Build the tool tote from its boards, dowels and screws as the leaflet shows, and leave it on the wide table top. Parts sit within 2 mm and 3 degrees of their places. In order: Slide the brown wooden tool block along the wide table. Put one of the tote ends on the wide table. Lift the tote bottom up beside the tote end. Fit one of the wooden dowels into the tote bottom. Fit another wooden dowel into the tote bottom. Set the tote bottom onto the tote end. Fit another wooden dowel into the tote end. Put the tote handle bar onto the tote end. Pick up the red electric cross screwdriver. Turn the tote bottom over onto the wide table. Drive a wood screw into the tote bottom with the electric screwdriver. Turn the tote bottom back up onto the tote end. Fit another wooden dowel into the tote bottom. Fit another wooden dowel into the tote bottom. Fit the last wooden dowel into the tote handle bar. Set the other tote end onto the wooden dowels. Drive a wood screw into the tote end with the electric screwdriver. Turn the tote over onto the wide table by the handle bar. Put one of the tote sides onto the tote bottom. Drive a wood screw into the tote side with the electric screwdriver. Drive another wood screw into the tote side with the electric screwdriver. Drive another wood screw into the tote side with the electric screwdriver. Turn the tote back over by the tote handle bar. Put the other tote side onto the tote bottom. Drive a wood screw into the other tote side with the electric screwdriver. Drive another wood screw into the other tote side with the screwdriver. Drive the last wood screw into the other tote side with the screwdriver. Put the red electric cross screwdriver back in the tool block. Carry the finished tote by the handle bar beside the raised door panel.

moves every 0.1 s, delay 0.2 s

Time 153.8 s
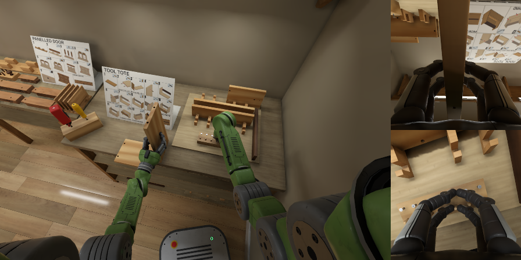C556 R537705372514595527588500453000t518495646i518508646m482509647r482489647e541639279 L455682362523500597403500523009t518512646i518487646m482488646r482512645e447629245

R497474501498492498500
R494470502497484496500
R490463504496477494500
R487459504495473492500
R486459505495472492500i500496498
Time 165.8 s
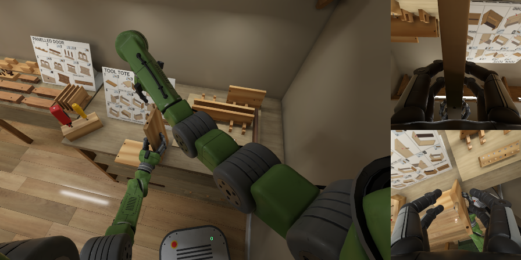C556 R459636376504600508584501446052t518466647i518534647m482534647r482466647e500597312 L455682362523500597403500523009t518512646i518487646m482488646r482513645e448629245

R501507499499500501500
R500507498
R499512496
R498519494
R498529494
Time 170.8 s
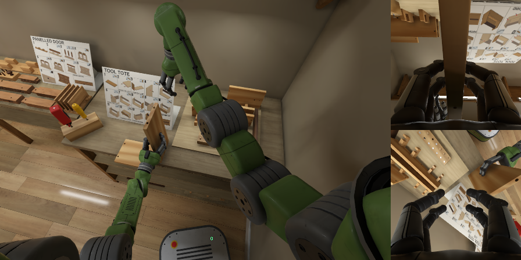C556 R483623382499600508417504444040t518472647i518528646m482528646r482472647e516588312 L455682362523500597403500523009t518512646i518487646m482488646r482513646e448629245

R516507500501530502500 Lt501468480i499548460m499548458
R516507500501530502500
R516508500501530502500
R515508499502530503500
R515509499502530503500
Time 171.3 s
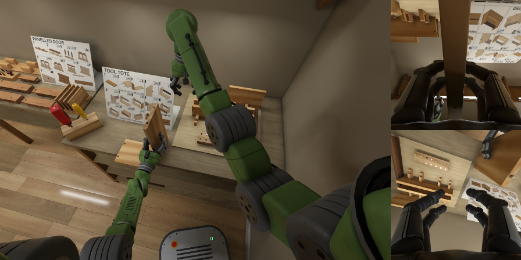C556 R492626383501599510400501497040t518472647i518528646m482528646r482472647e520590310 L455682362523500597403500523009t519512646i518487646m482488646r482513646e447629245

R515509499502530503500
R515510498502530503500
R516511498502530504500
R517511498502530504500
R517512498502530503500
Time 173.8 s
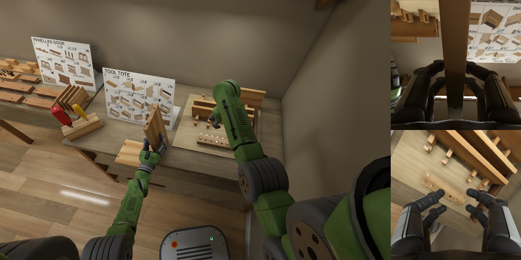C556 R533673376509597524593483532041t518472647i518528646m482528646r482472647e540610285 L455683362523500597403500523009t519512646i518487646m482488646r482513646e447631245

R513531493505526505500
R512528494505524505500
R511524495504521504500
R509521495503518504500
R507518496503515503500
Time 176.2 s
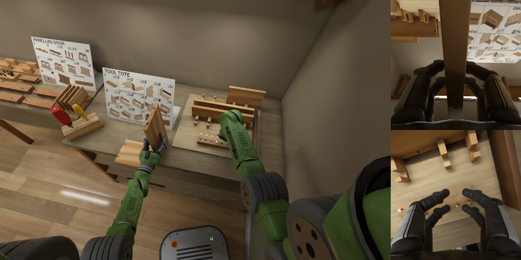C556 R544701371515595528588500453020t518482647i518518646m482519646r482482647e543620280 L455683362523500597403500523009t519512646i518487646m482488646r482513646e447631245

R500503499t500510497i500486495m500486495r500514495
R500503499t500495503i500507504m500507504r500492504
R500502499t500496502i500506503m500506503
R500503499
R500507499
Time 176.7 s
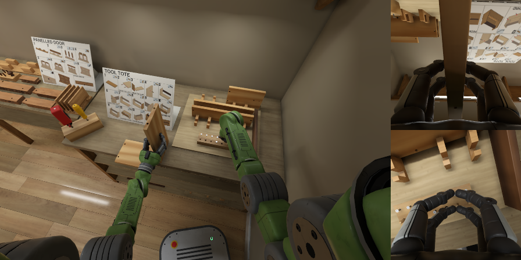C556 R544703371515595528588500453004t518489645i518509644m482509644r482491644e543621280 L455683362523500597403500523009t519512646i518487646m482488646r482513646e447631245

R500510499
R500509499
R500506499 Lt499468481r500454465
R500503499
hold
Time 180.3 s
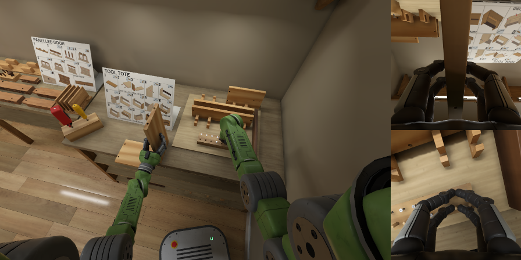C556 R544707371514595527588500453000t518493646i518506646m482510647r482490647e543622282 L455683362523500597403500523009t518512646i518487646m482488646r482513646e447631245

hold
hold
hold
hold
R500494499
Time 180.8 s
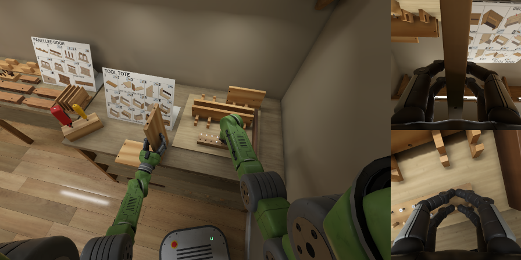C556 R544707371514595527588500453000t518493646i518506646m482510647r482490647e543622282 L455683362523500597403500523009t518512646i518487646m482488646r482513646e447631245

R500487499
R500482500
R499478500500499500500
R496473500499492498500
R493469500497484496500
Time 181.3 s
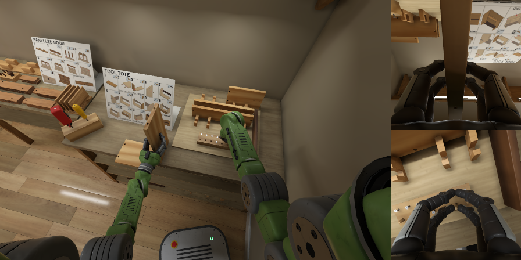C556 R544702371514595527588500453000t518493646i518506646m482510647r482490647e543621280 L455683362523500597403500523009t518512646i518487646m482488646r482513646e447631245

R488463502496477494500
R484459503495473493500
R482459504495471493500
R483461504495471493500
R484462504494471492500e494492509
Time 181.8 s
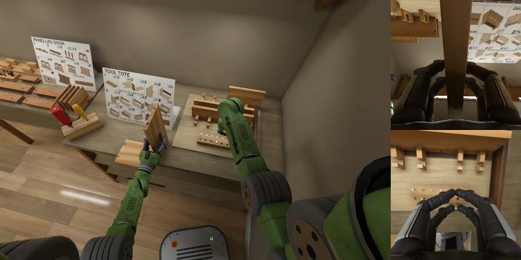C556 R539683372513595527599490487000t518493646i518506646m482510647r482490647e542615279 L455683362523500597403500523009t518512646i518487646m482488646r482513646e447631245

R484463503494471492500
R484464503495471493500e494492510
R484465503495471493500e494494511 Le500498503
R485469502495471493500
R485472502495471493500
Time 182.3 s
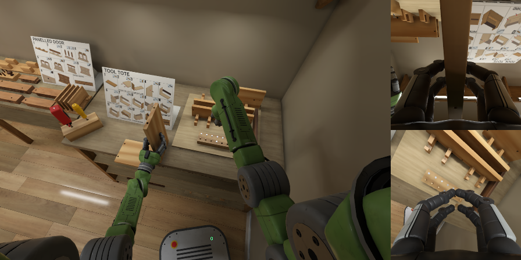C556 R530663374512596525589478540000t518493646i518506646m482510647r482490647e539609283 L455682362523500597403500523009t518512646i518487646m482488646r482513646e447630245

R485474501495471493500
R484473500495471493500
R482475500495471493500
R482477500496472494500
R483479500496472494500
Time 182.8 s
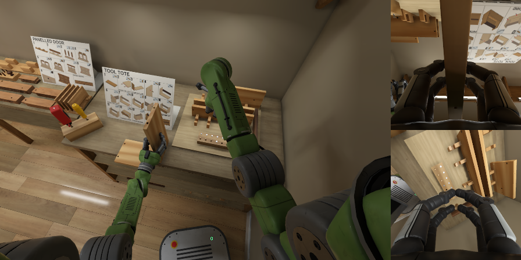C556 R522648375512597523551474582000t518493646i518506646m482510647r482490647e536604287 L455683362523500597403500523009t518512646i518487646m482488646r482513646e447630245

R484479499495471493500
R484480499495471493500
R485481500496471494500
R485483499496471494500
R485483499496472494500
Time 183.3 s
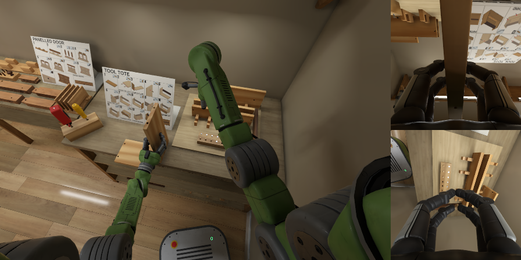C556 R513638375512597522499478598000t518493646i518506646m482510647r482490647e531599292 L455683362523500597403500523009t518512646i518487646m482488646r482513646e447630245

R485484498496472493500
R484484498496471493500
R484485497496471494500
R483485497496471494500
R484486497496471494500
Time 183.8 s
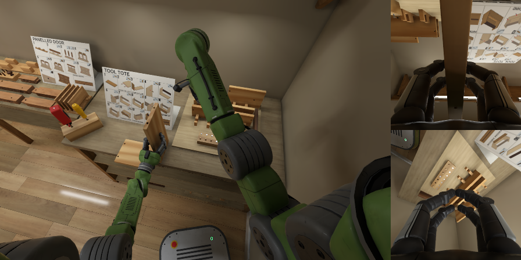C556 R505629375513597521447489584000t518493646i518506646m482510647r482490647e527594295 L455683362523500597403500523009t518512646i518487646m482488646r482513646e447630245

R483486496496471494500
R484487496496472494500
R485489496496472494500
R486489496496471493500
R486489496496471493500
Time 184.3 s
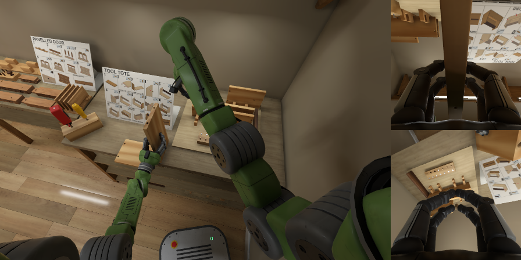C556 R496622373513597520411502545000t518493646i518506646m482510647r482490647e522590297 L455683362523500597403500523009t518512646i518487646m482488646r482513646e447630245

R485491496496471494500
R485492495496471494500
R486492494496471494500e492493502
R486491495496471494500e492493501 Lt501468481i499547461m499548459r499454464
R485493494496471494500e491492500
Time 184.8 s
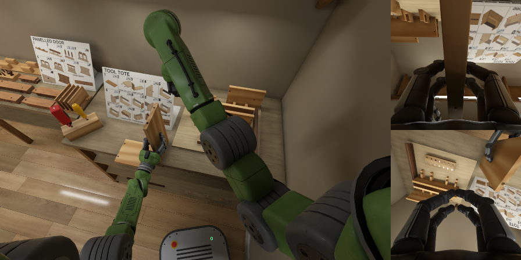C556 R488617372514597520401515492000t518493646i518506646m482510647r482490647e517587299 L455683362523500597403500523009t518512646i518487646m482488646r482513646e448630245

R485494494497471493500
R485494494497471493500
R485495493496471494500
R485496493496471494500
R485497493496471494500
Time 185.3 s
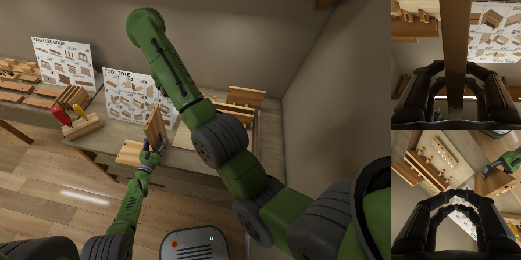C556 R480615369515597521422524442000t518493646i518506646m482510647r482490647e512585299 L455683362523500597403500523009t519512646i518487646m482488646r482513646e448630246

R486499493496472494500
R487501492497472493500
R487502492497471493500
R487503492496471493500
R487505492496471493500
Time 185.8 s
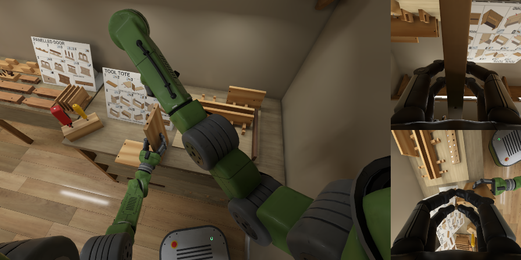C556 R472614366515596521466526409000t518493646i518506646m482510647r482490647e507586298 L455683362523500597403500523009t519512646i518487646m482488646r482513646e448630246

R488507492496471493500
R488508492496471493500
R489509492497472493500
R488512491497472493500
R487514490496471493500
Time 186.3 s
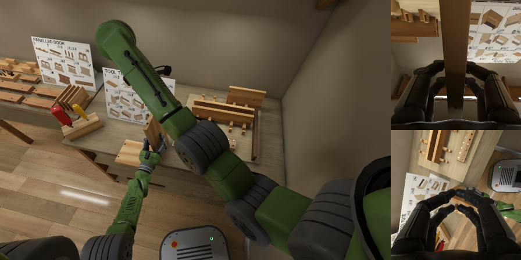C556 R465618362517596522521519404000t518493646i518506646m482510647r482490647e503590297 L455683362523500597403500523009t519512646i518487646m482488646r482513646e448630246

R485515490496471493500
R485517490496471493500
R488516491497471493500
R492514493497473493500
R496514496498482496500
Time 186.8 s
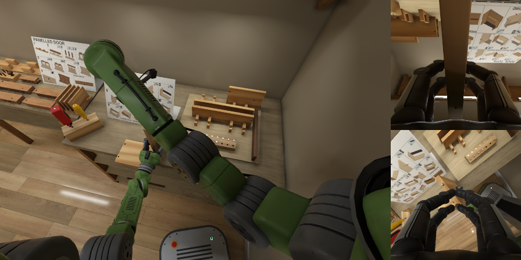C556 R457626357517595524569506428000t518493646i518506646m482510647r482490647e498598295 L455683362523500597403500523009t519512646i518487646m482488646r482513646e448630246

R499514497499491498500
R501510498
R501503499500499500500
hold
R501499499
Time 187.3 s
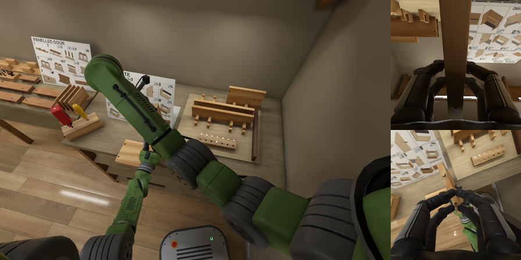C556 R455633356517595526584500446000t518493646i518506646m482510647r482490647e497605294 L455683362523500597403500523009t519512646i518487646m482488646r482513646e448630246

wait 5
R502499499
R503499499
hold
hold
hold
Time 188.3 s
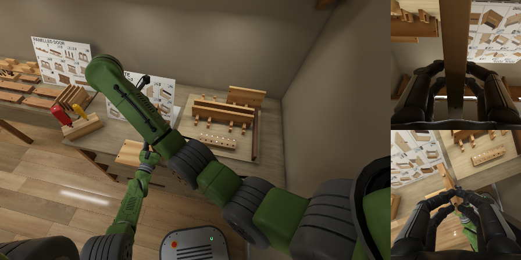C556 R455633356517595526584500446000t518493646i518506646m482510647r482490647e497605294 L455683362523500597403500523009t519512646i518487646m482488646r482513646e448630246

R500502500
R499505500
R500505500
R500504499e501499500
R501504499
R501504499
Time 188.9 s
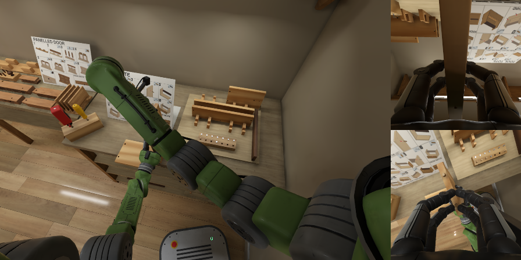C556 R454635356517595526584500446000t518493646i518506646m482510647r482490647e497606294 L455683362523500597403500523009t519512646i518487646m482488646r482513646e448630246

hold
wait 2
Rt500499499i500500499m500497498r500503498
Rt500489501i500511501m500508500r500492500
Rt500477501i500523501m500519500r500480500
Rt500476501i500526501m500523500r500477500
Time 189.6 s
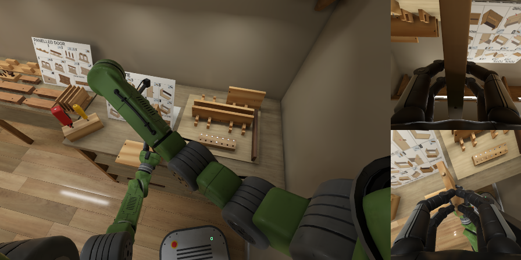C556 R454637356516595526584500446000t518493646i518506646m482510647r482490647e497607294 L455684362523500597403500523009t519512646i518487646m482488646r482513646e448630246

Rr500482500
Rm500509500
hold
Rt500499500
hold
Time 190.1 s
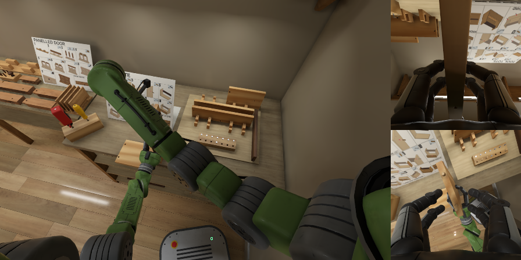C556 R454637356517595526584500446050t518467647i518533647m482533647r482467647e497607293 L455684362523500597403500523009t519512646i518487646m482488646r482513646e448630246

hold
R502499500496500503500
R503500501490500506500
R503501502486500509500
R503501503485500510500
R503501502487500509500
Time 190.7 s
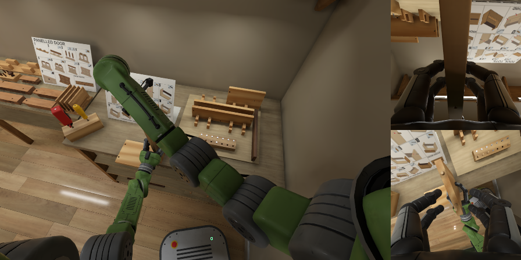C556 R455637357511598517584500446052t518466647i518534646m482534647r482466646e499605295 L455684362523500597403500523009t519512646i518487646m482488646r482513646e448630246

R503503500491500506500
R502504499495500504500
R501505499
R501508498
R500511496
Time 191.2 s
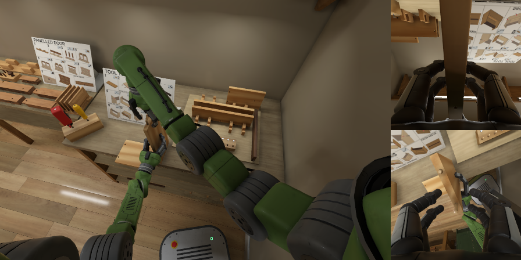C556 R455639357500600500584500446052t518466647i518534646m482534647r482466646e503601301 L455684362523500597403500523009t519512646i518487646m482488646r482513646e447630246

R499517494
R498524494
R498535495
R499544497
R500542498
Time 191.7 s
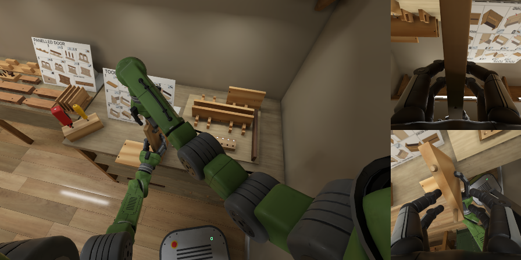C556 R454649355500600500584500446052t518466647i518534646m482534647r482466646e503606300 L455684362523500597403500523009t519512646i518487646m482488646r482513646e448630246

R501531499
R501521499
R503524498
R503528498 Lt499467480r500453463
R504532497
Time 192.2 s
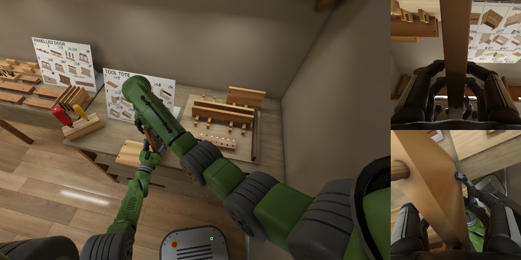C556 R453663356498600501584502446052t518466647i518534646m482534647r482466646e504614299 L455684362522500597403500522009t519512646i518487646m482488646r482513646e447631247

R505532496
R505530496
hold
hold
R506516496
R506501496
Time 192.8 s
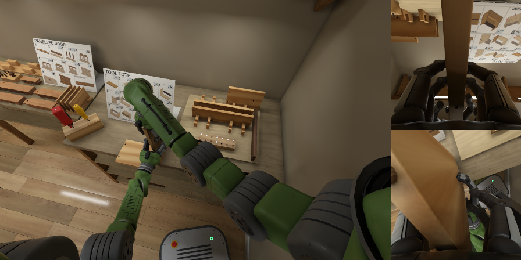C556 R452666357496600502584504446052t518466647i518534646m482534647r482466646e504615300 L454685363522500597403500522009t518512646i518488646m482488646r482513646e447631249

R504486497
R502468498
R501451499
R502444500
R508446504499502500500
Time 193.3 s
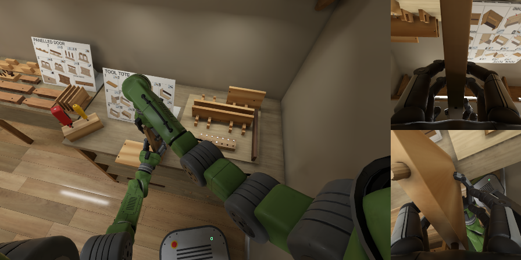C556 R454659355499600500584501446052t518466647i518534646m482534647r482466646e504613298 L455684362523500597403500523009t518512646i518487646m482488646r482513646e448630246

R515451511497505500500
R526461520495511501500
R535469528493516502500
R538477529492518503500
R535481526491518503500
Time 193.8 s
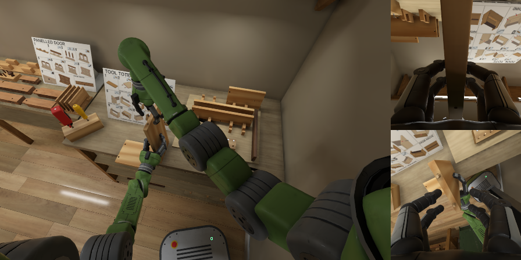C556 R459634359498600497579500439052t518466647i518534646m482534647r482466646e506596304 L455684362523500597403500523009t518512646i518487646m482488646r482513646e448630246

R529486520491520503500
R523489514490523503500
R520493507489525503500e518477512 Le500502501
R517495503489526504500e518487508
R515497500489527504500e518499506
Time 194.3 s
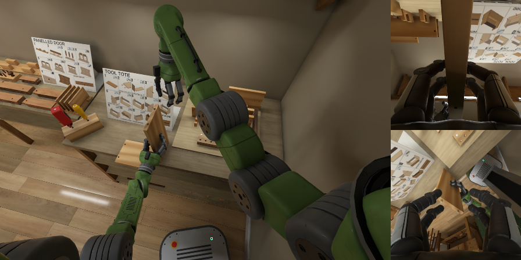C556 R475625371489598482552491415052t518466647i518534646m482534647r482466646e515581314 L455684362523500597403500523009t518512646i518487646m482488646r482513646e447630246

R512500498488527504500e517506504
R510500497488527504500e516507502
R509501497488527504500e516510500
R508500497487526503500e515509499
R508500496486525503500e514508500
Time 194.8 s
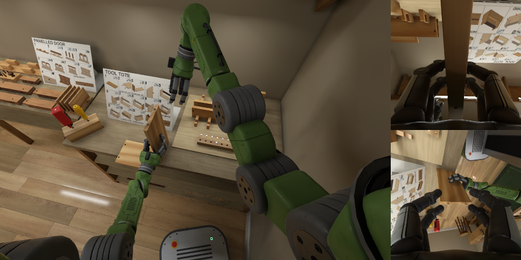C556 R482624372470591472507473404052t518466647i518534646m482534647r482466646e524580316 L455685362523500597403500523009t518512646i518487646m482488646r482513646e447631246

R508500497485524502500e513507501
R508501497483524501500e512506502
R507500497482524500500e511506501
R508500496482524500500e512509499
R508500496483524501500e512511497
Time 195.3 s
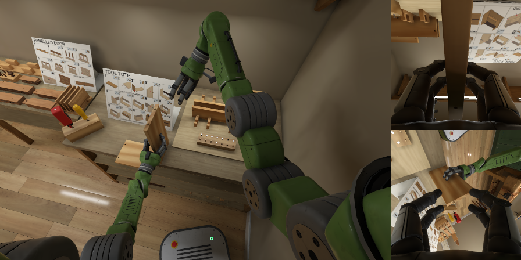C556 R485624370452582468467449421052t518466647i518534646m482534647r482466646e532584316 L455685362523500597403500523009t518512646i518487646m482488646r482513646e447631245

R508501496483524501500e512512495
R508501496483524501500e512511493
R507500496482523501500e511510491
R506500496482523501500e511512490
R506501496483524500500e510515488
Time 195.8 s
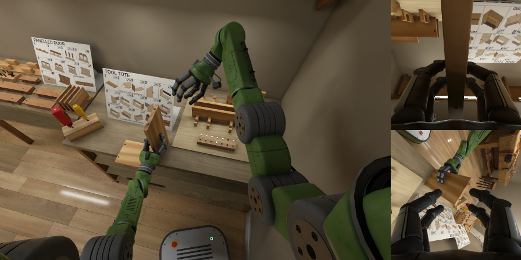C556 R489624369437571468440430462052t518466647i518534646m482534647r482466646e538590313 L455684362523500597403500523009t518512646i518487646m482488646r482513646e447631245

R507500496483524500500e510513485
R507500496482523501500 L500499498
R507500496481522502500 L500487498
R506501496480521502500 L499475499500500502500
R506500495480521503500 L495473500503500508500
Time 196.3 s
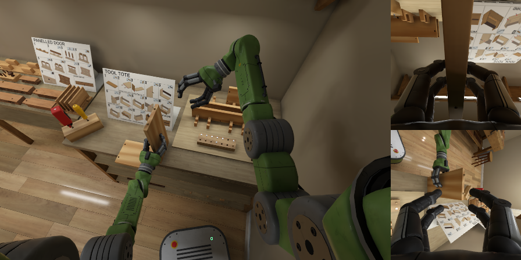C556 R492624368424561478435425515052t518466647i518534646m482534647r482466646e543596305 L455684362523500597403500523009t518512646i518487646m482488646r482513646e447631245

R507500495480521503500 L490482499505500516500
R508500495480520503500 L485490499506500523500
R508501495480520504500e503503492 L482494500507500527500e498497506
R507505494479521504500e505515480 L481498500507500529500
R505508493479521503500e503522477 L481498500507500529500t500467480i500547462m500548460e497500506
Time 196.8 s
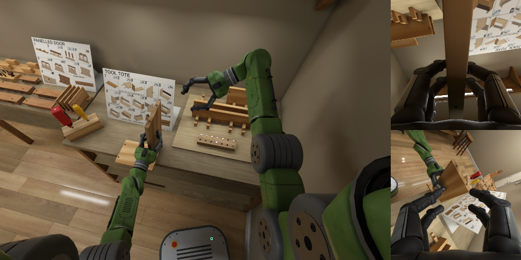C556 R495624366415551489454437563052t518466647i518534646m482534647r482466646e547599296 L451675361523500597405478522009t518512646i518487646m482488646r482513646e448627241

R503512492480520503500 L481498499507500529500
R500514492482519503500 L481496499507499528500
R496523490486514503500 L481498499507499528500
R493529490491509502500 L482498499506500528500
R489540489494506501500 L481498501506500529500
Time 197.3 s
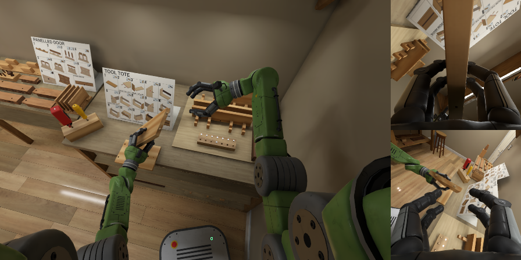C556 R497628364411545505488466593052t518466647i518534646m482534647r482466646e548606284 L441674362523500597430430516009t518512646i518487646m482488646r482513646e446627243

R486549487495506501500 L481499501507499529500
R484554486494506501500 L481498500507499529500
R484554485494506501500 L481497499506499529500
R485553485494507501500 L482497499506500528500
R485553485494507501500e498510492 L482498499507500528500e494502507
